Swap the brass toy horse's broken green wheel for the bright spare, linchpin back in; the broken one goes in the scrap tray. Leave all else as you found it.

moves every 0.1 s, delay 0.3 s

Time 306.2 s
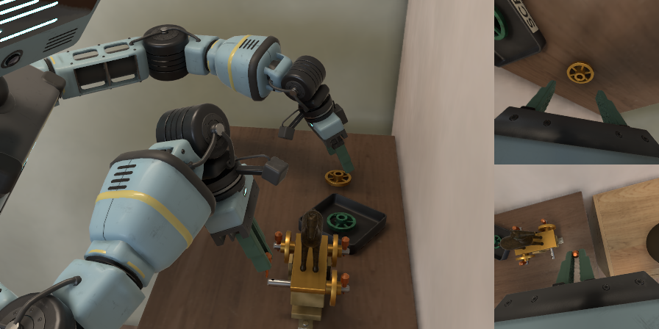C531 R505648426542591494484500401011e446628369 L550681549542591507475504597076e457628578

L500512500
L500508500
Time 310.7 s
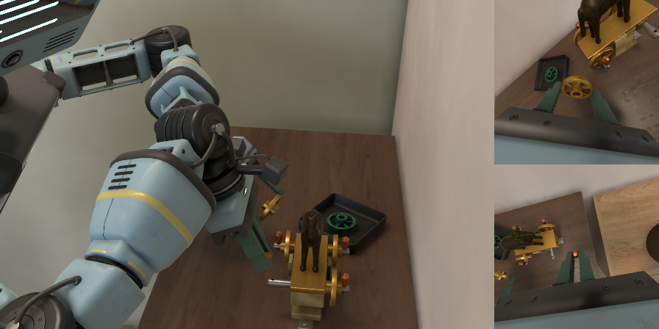C531 R505648426542591494484500401011e446628369 L509668490569572491437553443056e460626570

L488506460488489492500
L493507464488489491500e499510457
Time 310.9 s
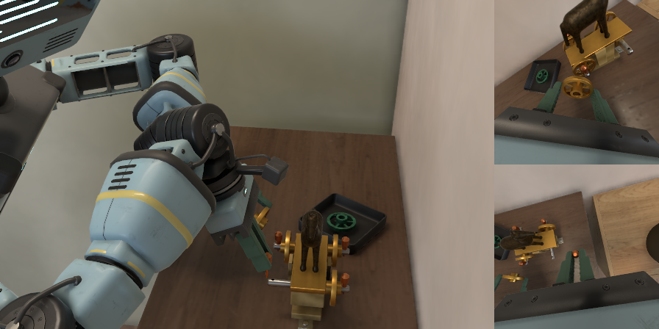C531 R505648426542591494484500401011e446628369 L502669478575566490446551432056e462628560

L498508469488490491500e496499459
L504509475488490492500e495496465
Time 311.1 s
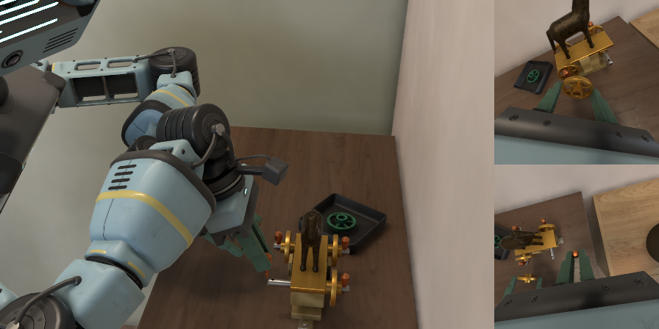C531 R505648426542591494484500401011e446628369 L499670468579560490455547424056e463631550

L508510481488490492500e495499471
L510509486490491493500e495500477
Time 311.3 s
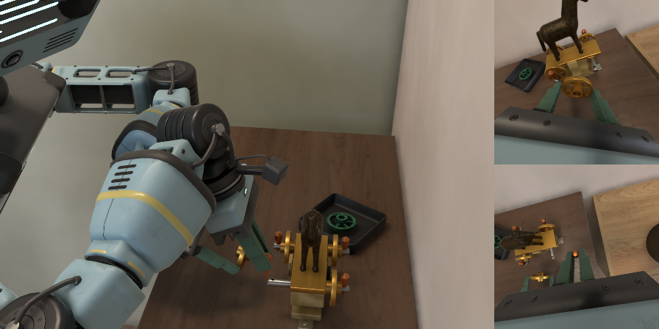C531 R505648426542591494484500401011e446628369 L497672460584554492465542416056e463634540

L510506491492493495500e495496481
L506503496e497496489
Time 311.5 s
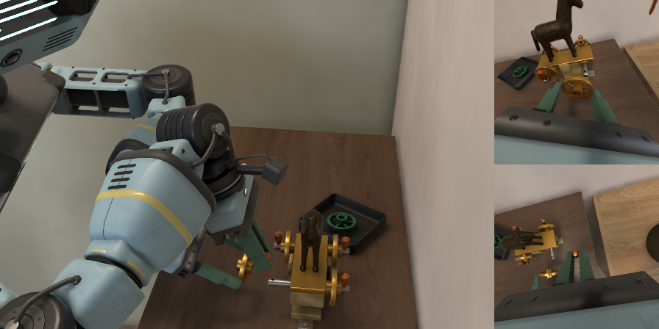C531 R505648426542591494484500401011e446628369 L498674454587548494474536410056e462633532

L502501500499499499500
hold
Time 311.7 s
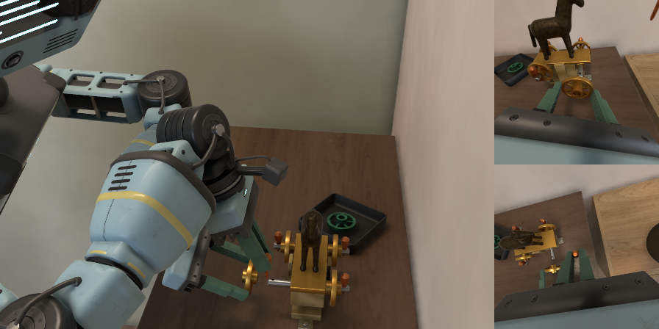C531 R505648426542591494484500401011e446628369 L499676451590544496481531407056e460633527

L500500500
hold
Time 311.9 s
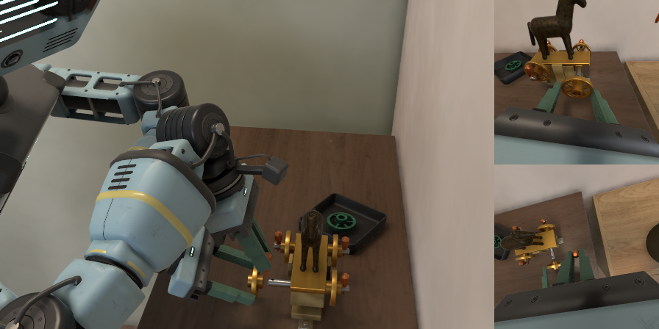C531 R505648426542591494484500401011e446628369 L501677450591541498486527405056e460632524

L502500500
L504499500
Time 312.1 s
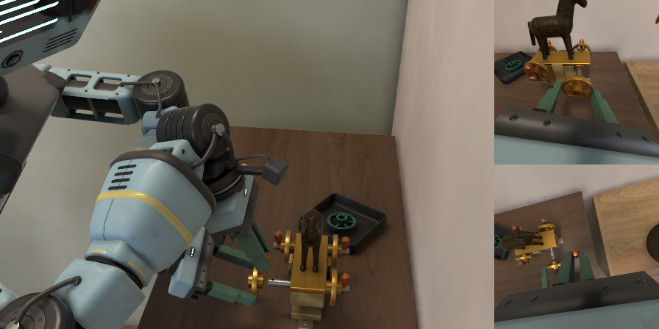C531 R505648426542591494484500401011e446628369 L502677450591541498486527405056e460632524

L505499500
L505499500
L505500500
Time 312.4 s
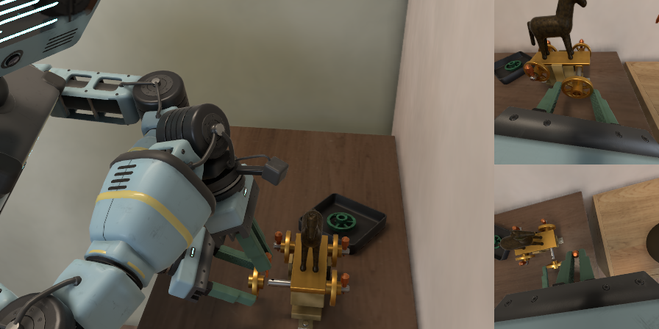C531 R505648426542591494484500401011e446628369 L502677450591541498486527405056e460632524

L505500499
L505500499
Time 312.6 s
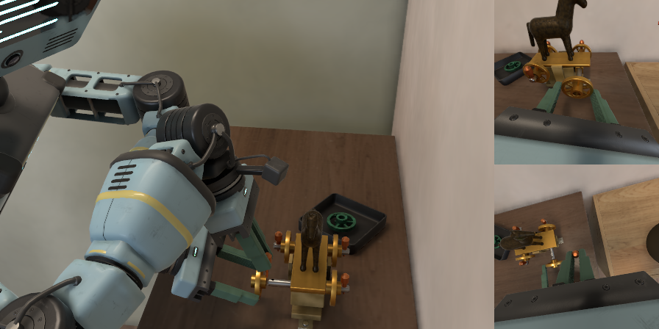C531 R505648426542591494484500401011e446628369 L503677450591541498486527405056e460632524

L505499499
L505499499
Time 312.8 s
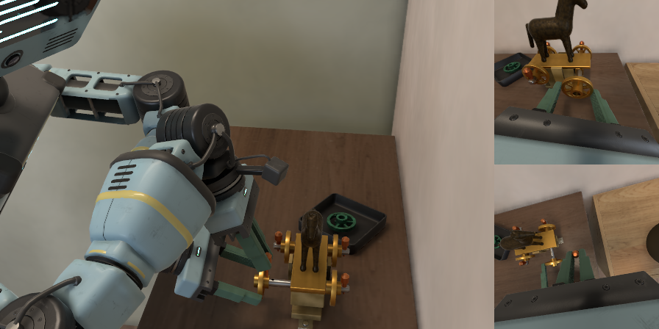C531 R505648426542591494484500401011e446628369 L504677450591541498486527405056e460632525

L505500499
L505500499
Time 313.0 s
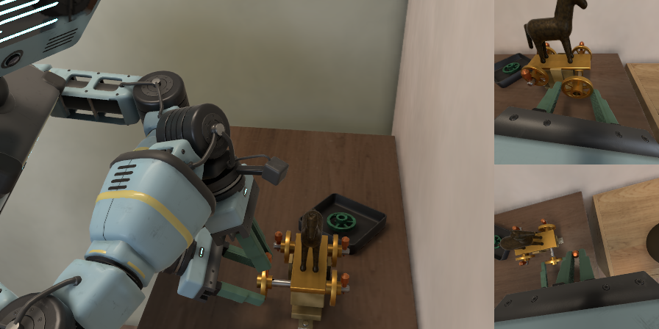C531 R505648426542591494484500401011e446628369 L505677449591541498486527405056e460633524

L505500500
L504500500
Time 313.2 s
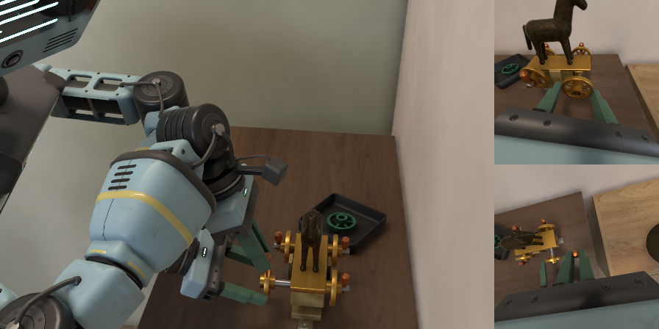C531 R505648426542591494484500401011e446628369 L506677449591541498486527405056e460633524

L505500499
L505500499
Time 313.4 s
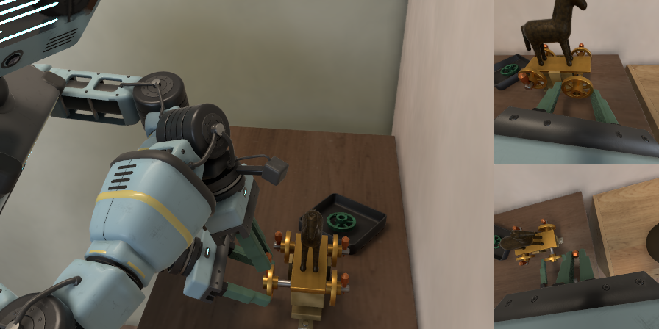C531 R505648426542591494484500401011e446628369 L508677449591541498486527405056e460633524

L505500499
L505500500
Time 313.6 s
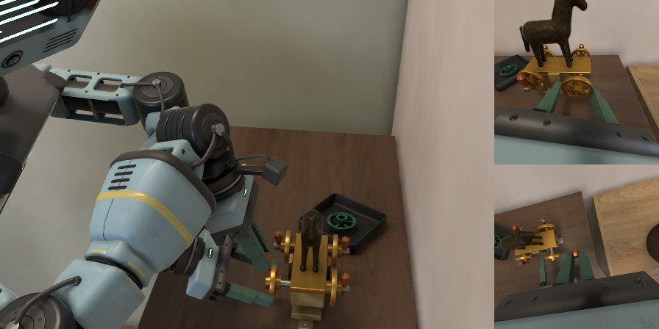C531 R505648426542591494484500401011e446628369 L509677449591541498486527405056e460633524

L505500500
L505500499
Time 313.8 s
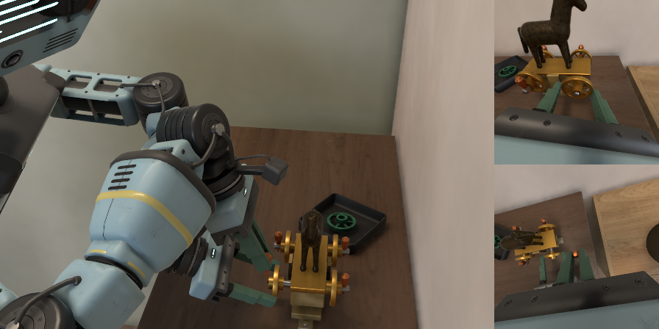C531 R505648426542591494484500401011e446628369 L510677449591541498486527405056e460633524

L504500499
L502500500
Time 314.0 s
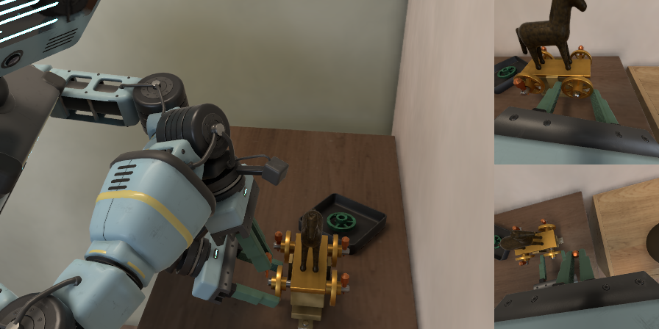C531 R505648426542591494484500401011e446628369 L511677449591541498486527405056e460633524

L501500500
hold
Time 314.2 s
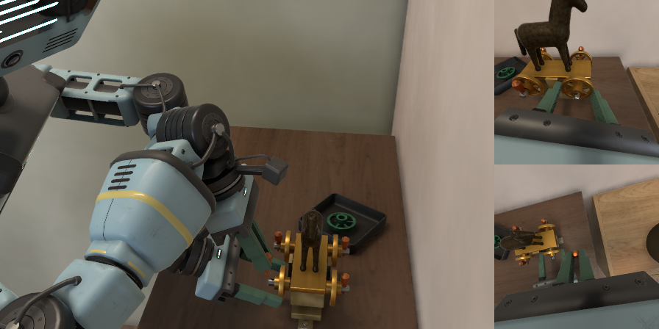C531 R505648426542591494484500401011e446628369 L512677449591541498486527405056e460633524

hold
L501500500500500500513
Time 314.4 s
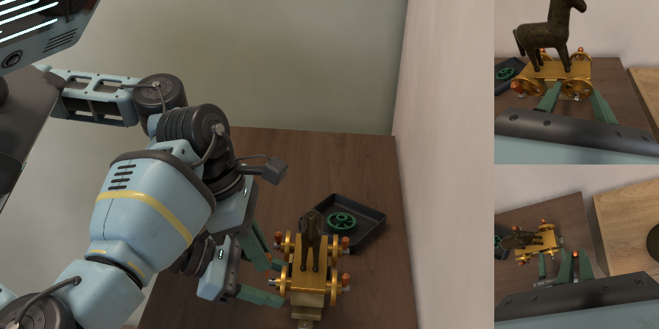C531 R505648426542591494484500401011e446628369 L513677448591541498486527405056e459633524

hold
L500500500
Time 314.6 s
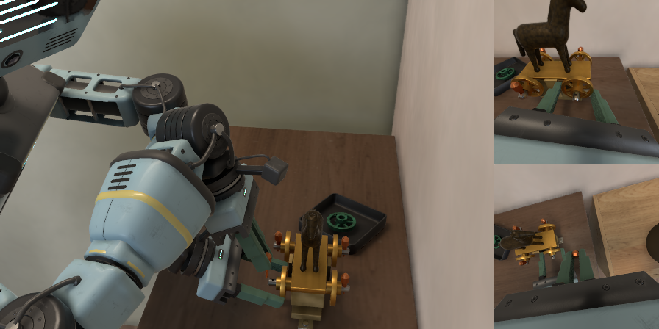C531 R505648426542591494484500401011e446628369 L513677448591541498486527405056e459634524

hold
hold
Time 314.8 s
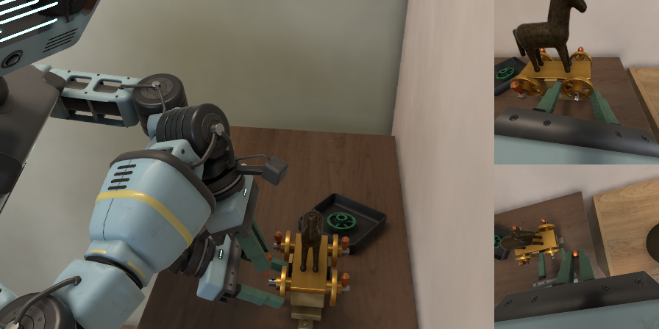C531 R505648426542591494484500401011e446628369 L513677448591541498486527405056e459634524

L496500501
L491500501
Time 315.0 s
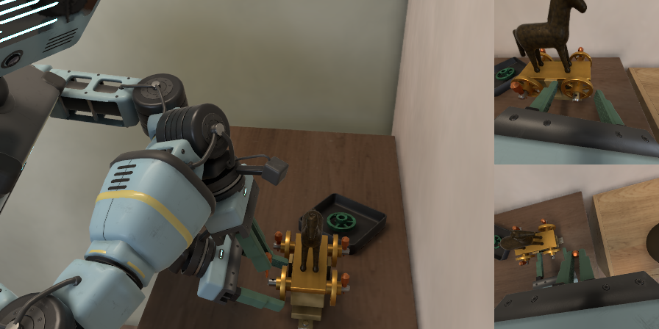C531 R505648426542591494484500401011e446628369 L513677448591541498486527405069e459633524

L483499502
L473498504
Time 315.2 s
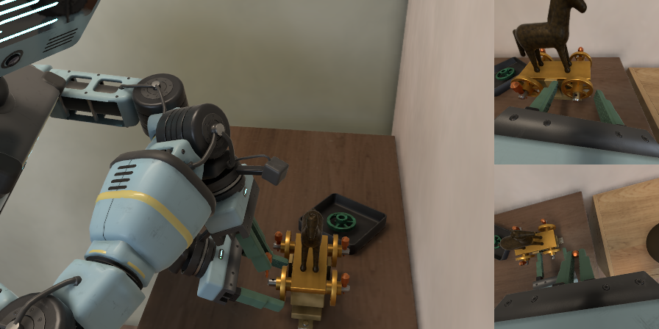C531 R505648426542591494484500401011e446628369 L513677448591541498486527405069e459633524

L471497511499500500500
L476496519497500500500e503488515
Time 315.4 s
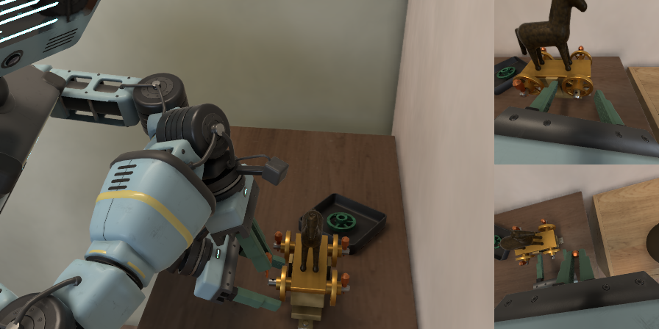C531 R505648426542591494484500401011e446628369 L511677449591541498486527405069e460633524

R501502504 L486494531495500500500e504478526
R502505510 L496493542493500501500e505479541
